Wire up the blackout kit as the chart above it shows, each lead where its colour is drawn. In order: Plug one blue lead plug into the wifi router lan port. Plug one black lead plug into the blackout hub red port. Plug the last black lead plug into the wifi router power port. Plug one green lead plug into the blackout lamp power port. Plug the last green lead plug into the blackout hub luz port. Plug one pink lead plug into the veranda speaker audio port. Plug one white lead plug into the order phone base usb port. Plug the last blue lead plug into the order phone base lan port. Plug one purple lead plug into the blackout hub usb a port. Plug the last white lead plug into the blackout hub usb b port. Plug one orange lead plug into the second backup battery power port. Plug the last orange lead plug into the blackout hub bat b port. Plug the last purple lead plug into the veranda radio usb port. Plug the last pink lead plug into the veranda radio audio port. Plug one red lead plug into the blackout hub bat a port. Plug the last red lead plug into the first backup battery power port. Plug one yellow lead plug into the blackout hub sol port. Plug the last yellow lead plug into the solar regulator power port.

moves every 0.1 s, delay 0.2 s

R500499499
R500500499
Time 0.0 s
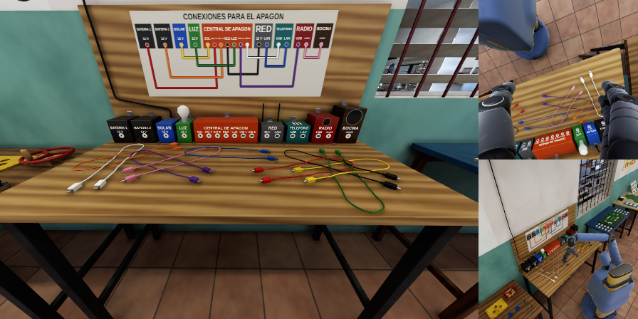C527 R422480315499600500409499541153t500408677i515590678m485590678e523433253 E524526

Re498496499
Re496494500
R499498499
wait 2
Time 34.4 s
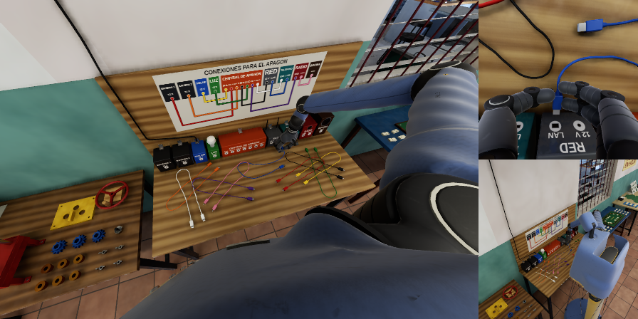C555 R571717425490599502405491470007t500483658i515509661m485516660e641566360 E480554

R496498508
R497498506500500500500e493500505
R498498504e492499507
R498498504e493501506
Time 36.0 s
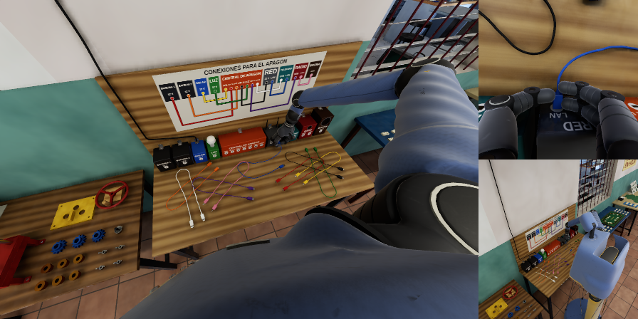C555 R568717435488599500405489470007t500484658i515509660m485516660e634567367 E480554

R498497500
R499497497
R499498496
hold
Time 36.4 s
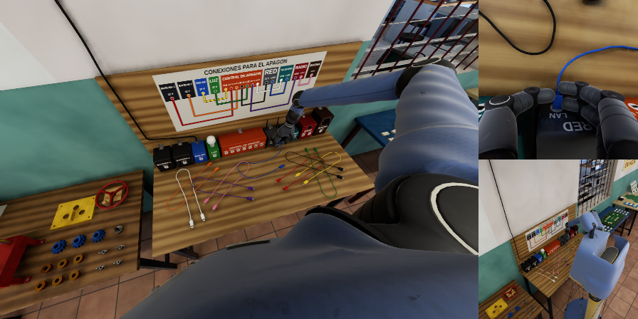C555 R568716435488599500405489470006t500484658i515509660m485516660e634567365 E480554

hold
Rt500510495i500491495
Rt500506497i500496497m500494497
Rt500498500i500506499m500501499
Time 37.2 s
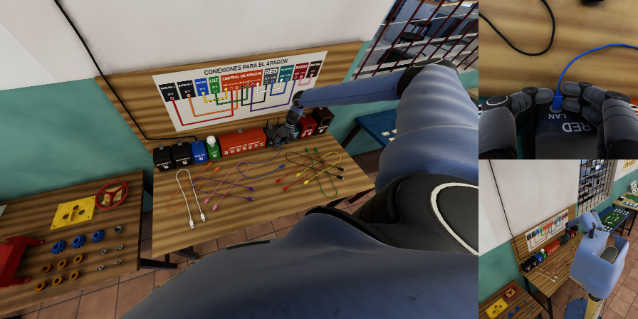C555 R568716434488599500405489470019t500478658i515518659m485520660e635566365 E480554

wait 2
Rm500499500
R500496498
R502487495500501500500
R505477489500504499500
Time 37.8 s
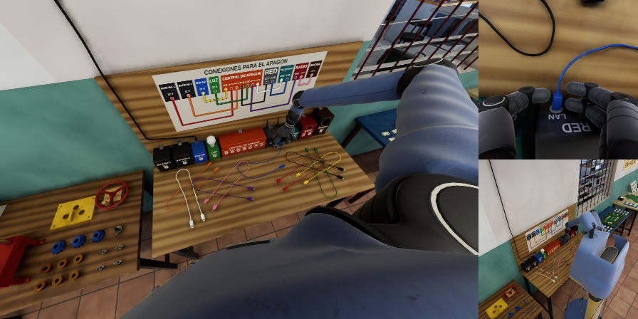C555 R568716434488599500405489470025t500476658i515523660m485523660e635566365 E480554

R512473476500514496500e520488484
R522475465499524494500e525490479
R534484463499532496500e532495470
R545494465498536498500
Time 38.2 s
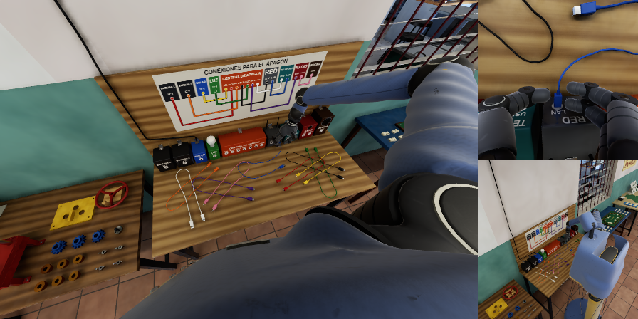C555 R572708427492600502402492484024t500476658i515523660m485522660e644562357 E480554

R551499466498538499500
R550500467498538499500
R549499468498537499500
R549498468499537499500
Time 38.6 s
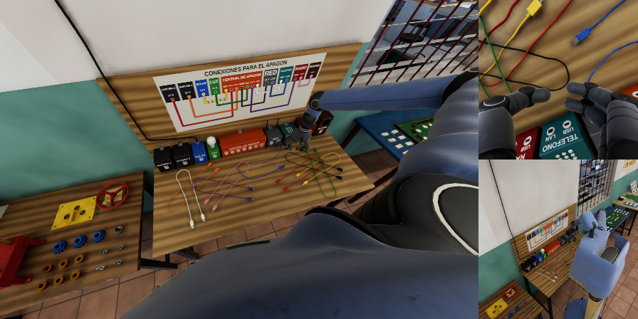C555 R591707413496600503407495537024t500476658i515523660m485522660e660563341 E480554

R550499467499537499500
R550498468498537499500
R550499468498537499500
R550500468498537500500
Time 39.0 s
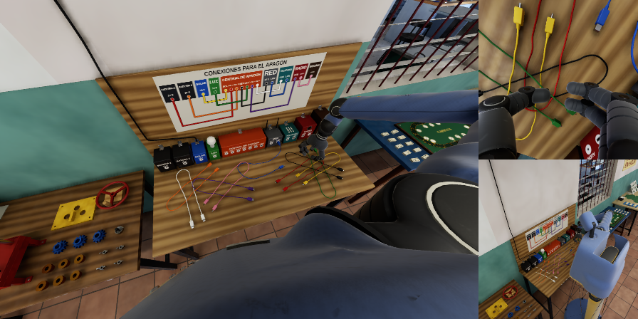C555 R615706398499600503446497584024t500476658i515523660m485522660e671561323 E480554

R550500468499537500500e519497459
R548501469499536500500e515497462
R544510471499534499500e510498472
R538519475499529499500e505500485
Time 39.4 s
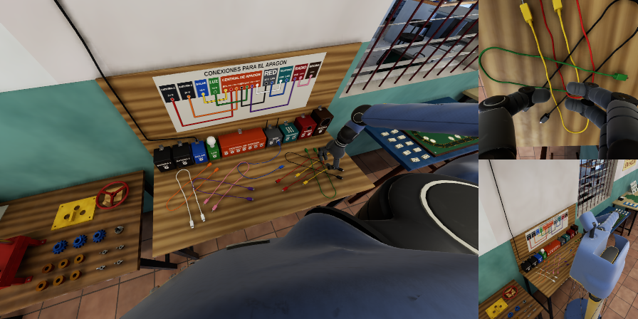C555 R634706386500600501492499600024t500476658i515523660m485522660e680558304 E480554

R529524481499521498500
R518519488499513498500
R508510494500507499500
hold
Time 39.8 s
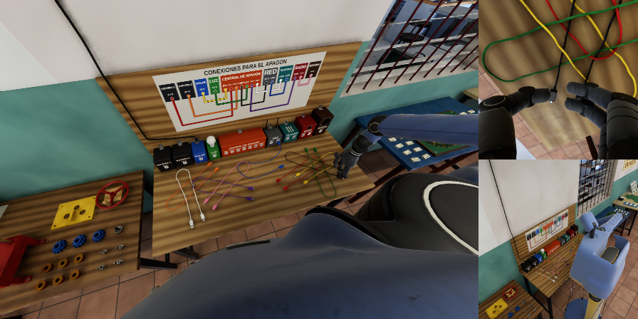C555 R650715377502600499532500595024t500476658i515523660m485522660e681558301 E480554

R499498498
hold
hold
hold
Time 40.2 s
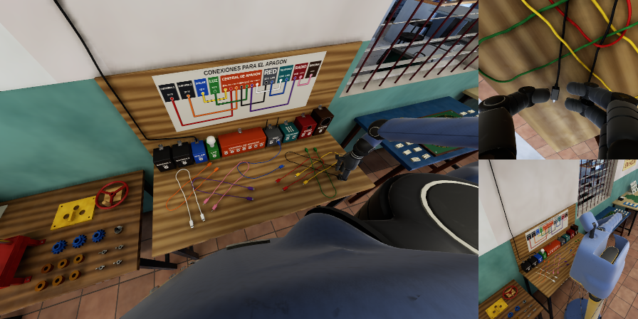C555 R651716376502600499534500594024t500476658i515523660m485522660e681558301 E480554

R499498500
R499498500
hold
R499498499
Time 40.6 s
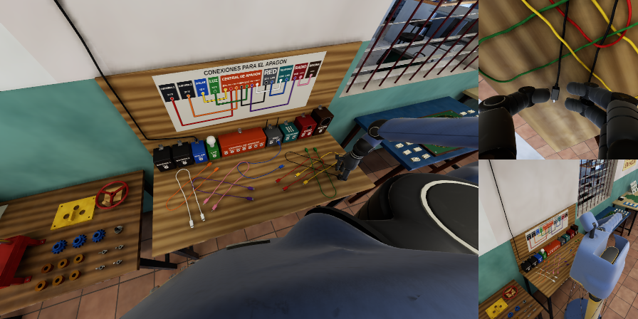C555 R651716376502600499534500594024t500476658i515523660m485522660e681558301 E480554

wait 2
R501505496500499500500
R502512493500498500500
R501515494
R500514497
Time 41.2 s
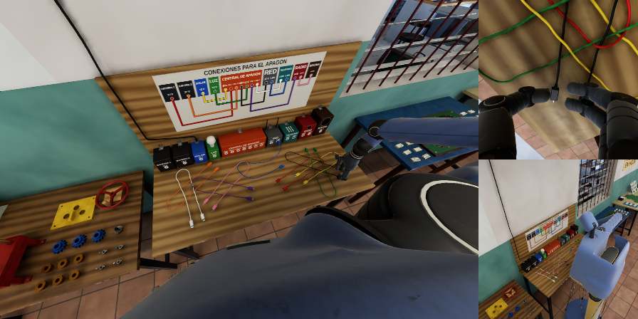C555 R651719375502600499533500595024t500476658i515523660m485522660e681559302 E480554

R500512498
R499509499
hold
R499501498
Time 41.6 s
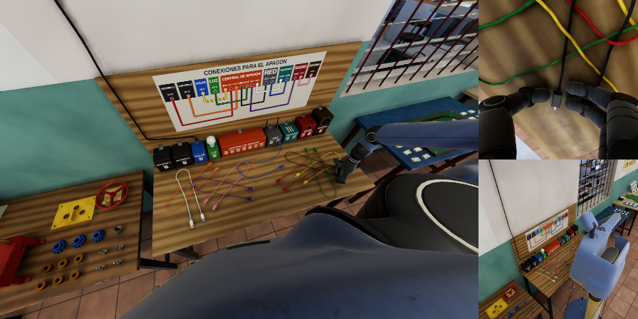C555 R651725375502600499532500595024t500476658i515523660m485522660e679560305 E480554

Rt500500501m500501501
hold
Rt500501501i500500501m500499501
Rt500504501i500496501m500496501
